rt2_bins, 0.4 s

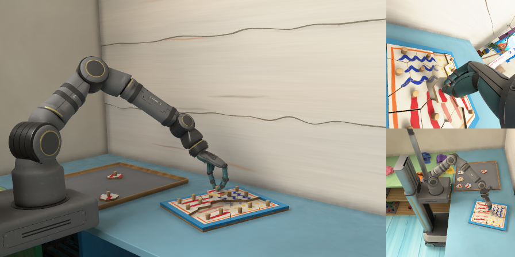R 542 -190 829, 1 0 -100, 38 -92 0, 4, tips 13 30 105, 18 47 105, 3 48 105. Base. Camera -435 -1113 1228, 68 71 -16, 72 -69 -3

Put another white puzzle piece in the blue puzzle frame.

0 121 99 122 127 128 106 255 128 128 128 128 128 128 128 128 128 128 128 128
